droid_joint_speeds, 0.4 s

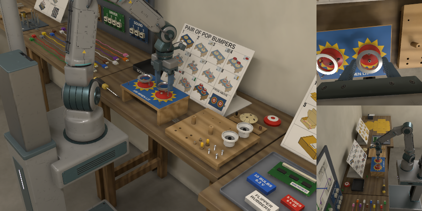R joints -40 8 -51 128 9 47 -17, 410 -50 109, 0 0 -100, -1 -100 0, 64. Torso joints 511. Base. Camera -474 -1009 821, 56 63 -53, 75 -66 1

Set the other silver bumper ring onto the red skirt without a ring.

[0.03, 0.06, 0.01, 0.03, 0.08, -0.07, -0.08, 0.45, 0.000, 0.000, 0.000, 0.000]
